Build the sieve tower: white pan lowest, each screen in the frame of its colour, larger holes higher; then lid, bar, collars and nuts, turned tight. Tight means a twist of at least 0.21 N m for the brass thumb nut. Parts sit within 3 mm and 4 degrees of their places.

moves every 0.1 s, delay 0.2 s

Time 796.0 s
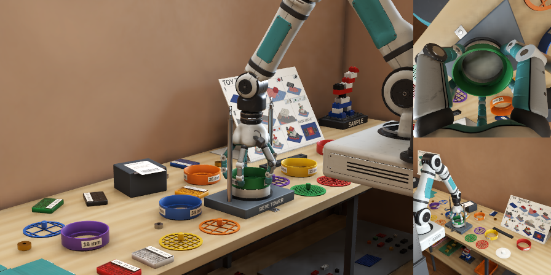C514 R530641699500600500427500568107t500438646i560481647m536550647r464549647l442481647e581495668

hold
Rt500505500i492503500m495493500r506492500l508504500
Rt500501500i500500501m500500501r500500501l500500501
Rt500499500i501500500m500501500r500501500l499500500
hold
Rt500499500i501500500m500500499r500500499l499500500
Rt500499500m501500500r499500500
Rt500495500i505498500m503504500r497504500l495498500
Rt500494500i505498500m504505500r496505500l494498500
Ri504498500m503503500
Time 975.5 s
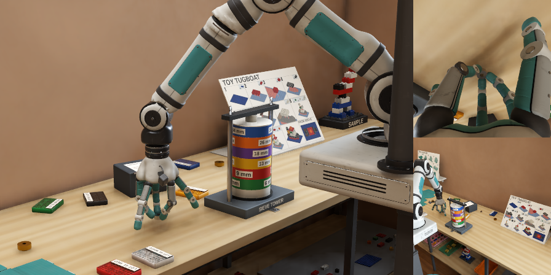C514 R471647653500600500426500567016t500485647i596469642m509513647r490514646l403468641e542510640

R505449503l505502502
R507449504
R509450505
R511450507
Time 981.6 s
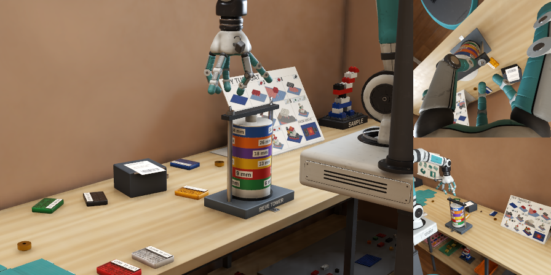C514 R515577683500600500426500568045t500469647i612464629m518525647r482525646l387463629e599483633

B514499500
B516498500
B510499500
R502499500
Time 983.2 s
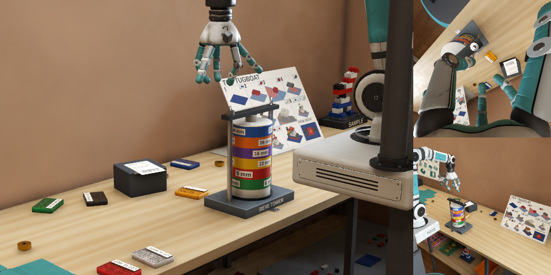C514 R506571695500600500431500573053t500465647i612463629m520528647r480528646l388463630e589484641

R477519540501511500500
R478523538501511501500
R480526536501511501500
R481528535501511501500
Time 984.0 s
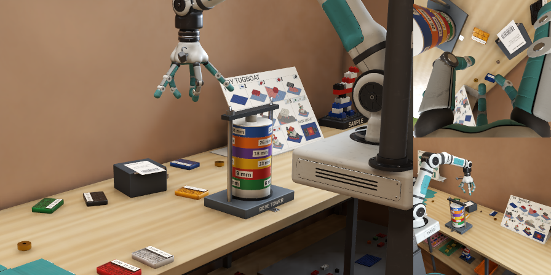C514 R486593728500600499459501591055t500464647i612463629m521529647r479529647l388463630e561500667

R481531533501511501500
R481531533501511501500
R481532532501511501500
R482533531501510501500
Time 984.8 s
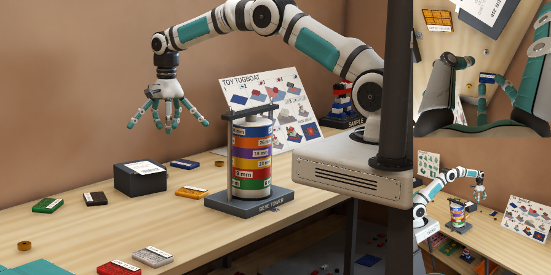C514 R469624755500600499492501600055t500464647i612463629m521529647r479529647l388463630e542536688

R500531502
R501521500
R501509499
R501502500
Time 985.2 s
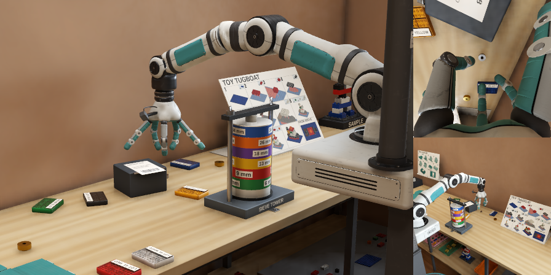C514 R468638756500600500497500600055t500464647i612463629m521529647r479529647l388463630e540544690

R502499500
hold
hold
hold
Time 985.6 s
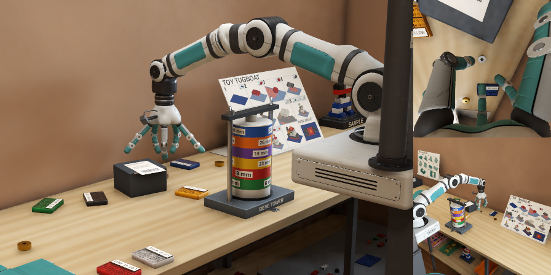C514 R468640756500600500497500600055t500464647i612463629m521529647r479529647l388463630e540545691

hold
hold
R501498499
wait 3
R501508500t500505500m498497500r502497500
R501517499t500506500m497495500r503496500
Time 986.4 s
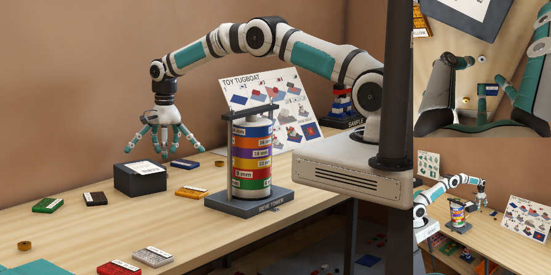C514 R468640756500600500497500600055t500464647i612463629m521529647r479529647l388463630e540545690

R501523499t500506500m497495500
R500525500t500506500m496495500r503496500
R500523500t500506500m496496500r503496500
R501520499t500506500m496495500r503496500
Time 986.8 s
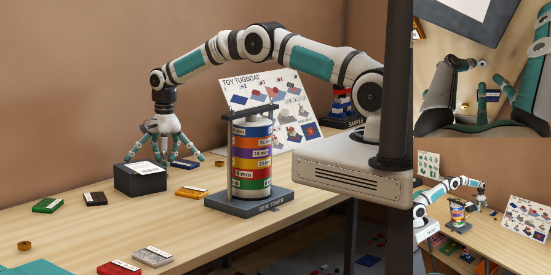C514 R468649756500600500497500600043t500471647i612463629m518524647r482525647l388463630e538551691

R502515499t500506500m496495500r503496500
R501509500t500506500m497495500r503496500
R501504500t500506500m496495500r503496500
Rt500506500m496495500r503496500
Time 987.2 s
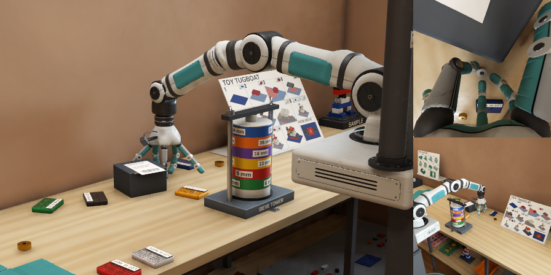C514 R468656756500600500497500600031t500478647i612463629m514519647r485521647l388463630e538554692

Rt500506500m496495500r503496500
Rt500506499m496495499r503496500
R501500500t500501499m499499499r503495500
Rt500504497m498496497r502497498
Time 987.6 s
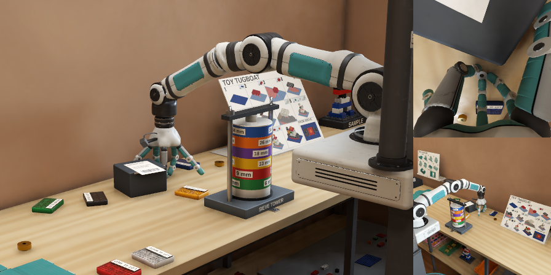C514 R468657756500600500497500600019t500485648i612463629m510514648r488517647l388463630e538555692

Rt500509495i496501504m496493496r504495496l502501502
Rt500513493i494502505m493491494r506493494l506502505
Rt500509496i494502505m495494497r504495497l507503506
Ri494502505r504495497l506502505
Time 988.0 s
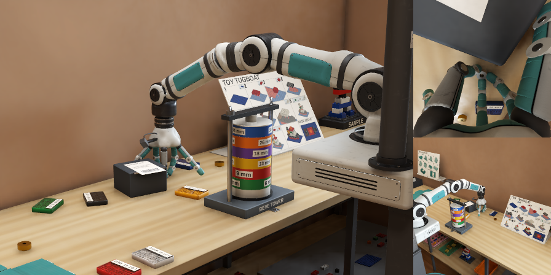C514 R468657756500600500497500600017t500486646i610464632m510513647r489515646l390464631e538556692

R502498500i494502505l506502505
R502495500i494502505r505495497l506502505
R502489500i494502504m495493496l506502504
R501478499i494502504l503501502
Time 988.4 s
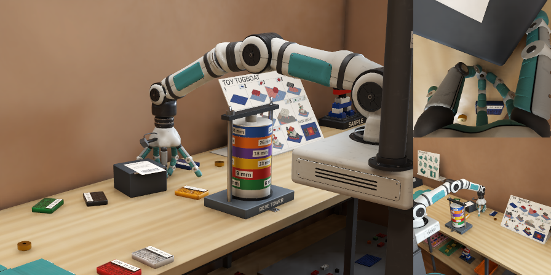C514 R468657756500600500497500600017t500486647i603467638m509514647r488515647l397467638e538555692

R502468499500498499500
R507458497500495499500i495502503l504501502
R512453493500493500500
R520452489500491500500
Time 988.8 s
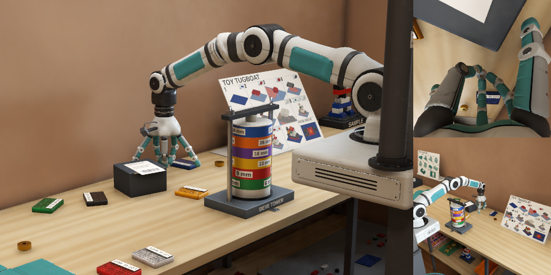C514 R469644756500600500493500600017t500486647i597469642m509514647r488516647l401468640e539545690

R526456486500491500500i497501501r505494496l504501502
R530459484500491500500t500509495i497501501m495492495r506494496l504501502
R533461482499490500500t500510495i497501501m494492495r506493496
R533462482499490500500t500511494i497501501m493491494r507492495l503501502
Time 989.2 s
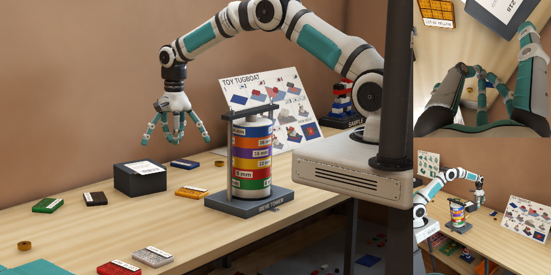C514 R479624750500600501480499598017t500486647i592470644m509513647r489516646l407469643e548522684

R533462482499490499500l503501501
R534462482500490499500
R534462482500490499500
R533462482499489499500
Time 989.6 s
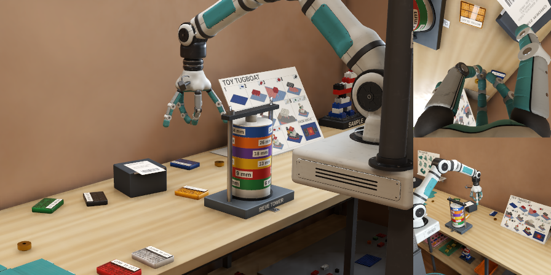C514 R494608742500600501465499594016t500487647i589471645m509513647r489515646l411471645e560505675

R533463482499489499500
R534463482499490500500
R534463481499490500500
R535464481500490499500
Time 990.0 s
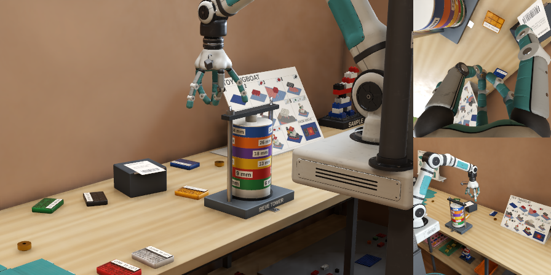C514 R509591734500600500450500587016t500487647i589471645m509513647r489515646l411471645e574493663

R536466480500490499500
R538470479499490500500
R541475478499491500500
R542485478500492499500
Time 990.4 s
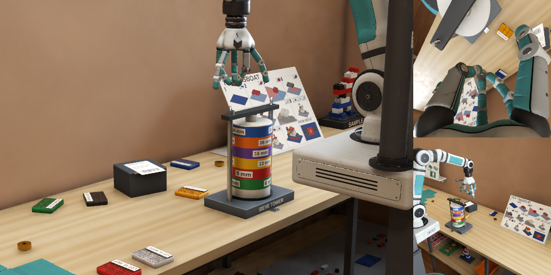C514 R524577725499600500437499578016t500487647i589471645m509513647r489515646l411471645e588485650

R540494478500492499500
R532503483499494499500
R522509489499496499500
R512512494
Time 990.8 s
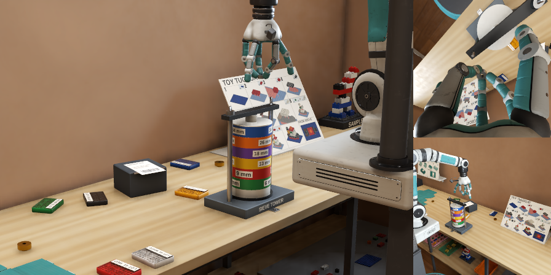C514 R541574716500600500428500570016t500487647i589471645m509513647r489515646l411471645e599482637

R506512497500499500500
R503508499
hold
hold
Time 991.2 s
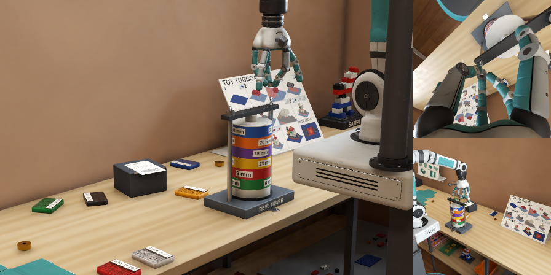C514 R545578714500600500427500568016t500487647i589471645m509513647r489515646l411471645e600482635

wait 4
R501500501
hold
hold
hold
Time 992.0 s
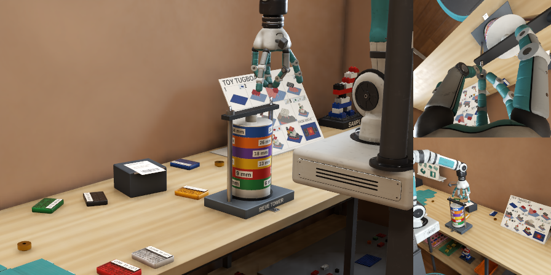C514 R545579714500600500427500568016t500487647i589471645m509513647r489515646l411471645e600482636

R501506499
R502513499
R502514499t500510494r508493494
R501511500
R501509500
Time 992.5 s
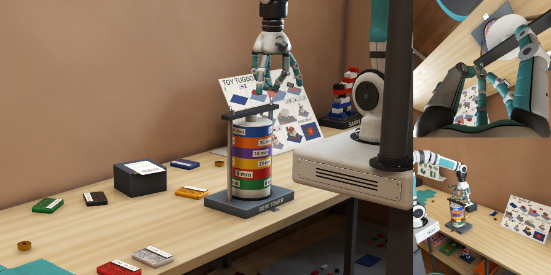C514 R545583714500600500427500568016t500487647i589471645m509513647r489515646l411471645e599482637

R501507500
R501504500
hold
hold
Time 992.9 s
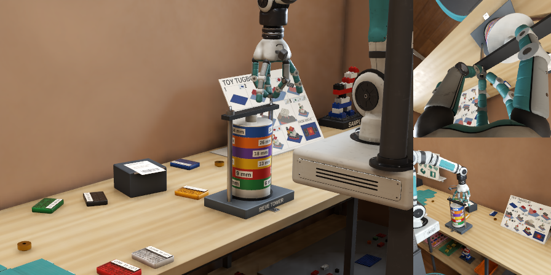C514 R545586714500600500427500568016t500486646i589471645m510513647r489516646l411471645e598482638

hold
R501504500
R501509500
R501510500r507493496
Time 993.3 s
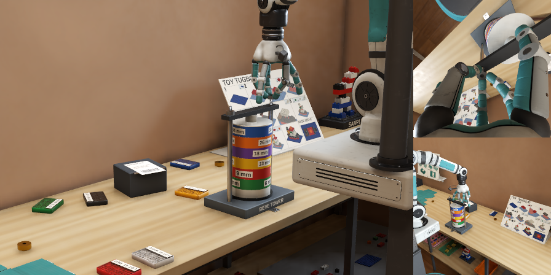C514 R545587714500600500427500568016t500486646i589471645m510513647r489516646l411471645e598482638

R501509500
R501505500
hold
hold
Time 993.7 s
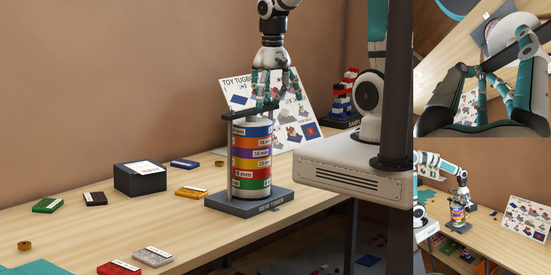C514 R545591714500600500427500568016t500486646i589471645m509513647r489516646l411471645e597483639

Rt500505498m496496498r504496498
R501500500t500499500m500499500r500499500
Rm500501500r500501500
R501500500m501501500r500501500
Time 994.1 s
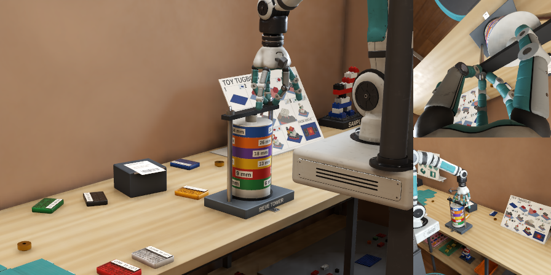C514 R545591714500600500427500568017t500485647i589471645m510513647r489516647l411471645e597483639

Rt500500499
R501499500t500499500i502499499m501502500r499502500l498500499
R501494500t500494500i503499499m503505500r497505500l497499499
R501486500t500489500i513496493m506508500r495508500l488496494
R501475500500499500500t500488500i516495490m506509500r493509500l487496492
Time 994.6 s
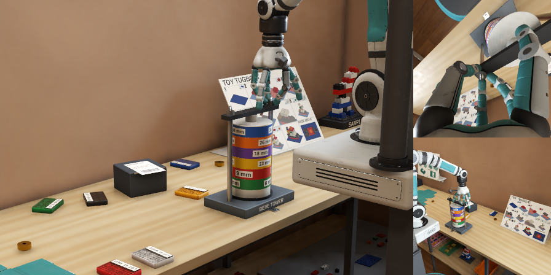C514 R545590714500600500427500568023t500482647i591471644m511515647r487518647l409471644e597483639

R500465502500498500500t500489500i515495490m507509500r493509500l487496491
R497457508500495500500t500490500i511496491m506509500r493509500l489497492
R494454515500492500500t500489500i508497494m507509500r493509500l490497492
R489461526500490500500t500491500m506508500r494507500
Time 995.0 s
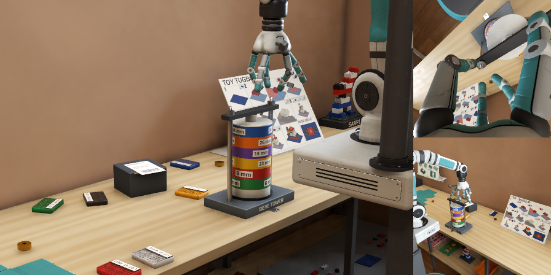C514 R544575715500600500424500565049t500468647i607465634m518526647r480528647l394466635e600482636

R485471536500490500500r497504500
R482483544500490500500i501500499r499501500l497499497
R480494547500489500500r501499500
R479502547500489500500
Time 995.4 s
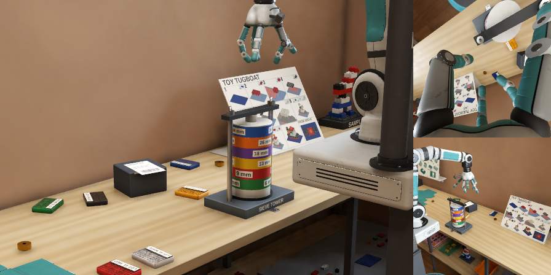C514 R537562730500600500415500553067t500459647i612463630m524533647r475535647l390464632e593484646

R479507547500489500500
R480512546501488500500
R481517544501488501500
R482521542501488501500
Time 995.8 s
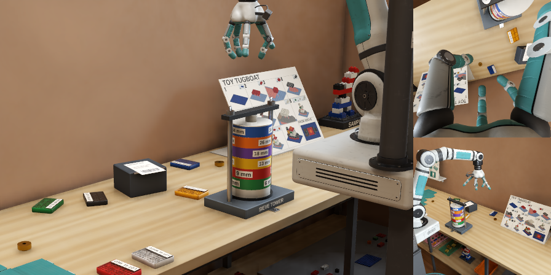C514 R529564749501600499408501539066t500459647i612464629m524533647r475534647l389464631e584489661

R483524541501488500500
R484529539501488500500
R485533536501488501500
R487538530501488501500
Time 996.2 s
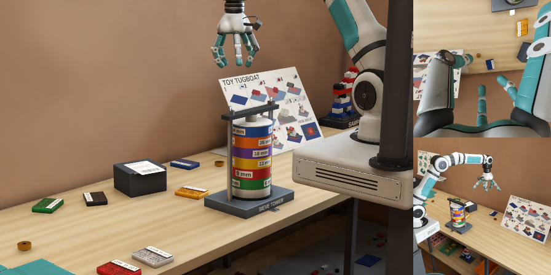C514 R519576770501600499402501518066t500459647i612464629m524533647r476534647l389464631e571504683

R489542525501488501500
R491545520501489501500
R493547516501489500500
R495549512501489500500
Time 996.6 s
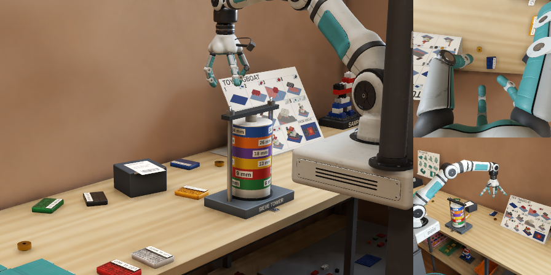C514 R513595782500600499400500500066t500459647i612464629m524533647r476534647l389464631e565519695

R496550509500489500500
R498550506500490501500
R499551504501491501500l498500498
R500549502501492500500
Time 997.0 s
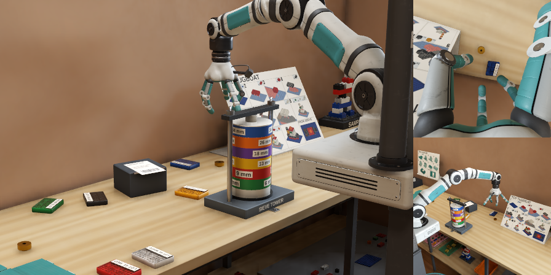C514 R511617786500600499401500483066t500459647i612464629m524533647r476534647l389463630e562531701

R499547500499492500500l502503502
R498542499l501506503
R498539500l504511509
R499532500l506514512
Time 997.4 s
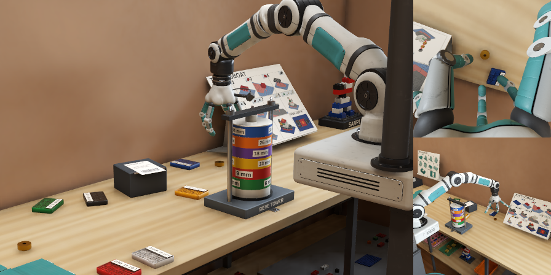C514 R512631787499599511402502479066t500459647i612464629m524533647r476534647l380449616e561532701

Rl506517513
R502530498l507520515
Rl508522516
Rl508524516
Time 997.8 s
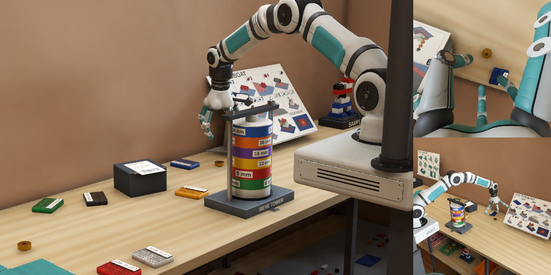C514 R511631788499599514402502481066t500459647i613464629m524533647r476534647l382448617e560532700

Rl509527517
Rl511528517
Rl511530517
R502537495t500502500m499499500r501499500l508524514
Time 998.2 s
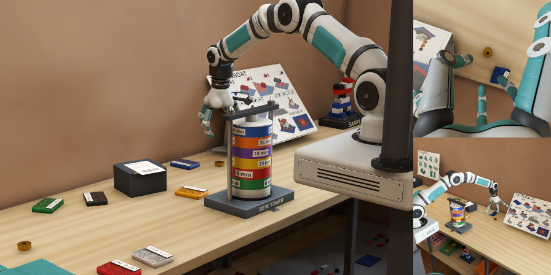C514 R511631789499599514402502482066t500459647i613464629m524533647r476534647l384451621e560531700

R501546495481490498500t500506500m497496500r503496500l504514509
R501557494479489498500l503512508
R502571494479489498500t500506500m497496500r503496500l502513507
R506584492t500506500m497496500r503496500
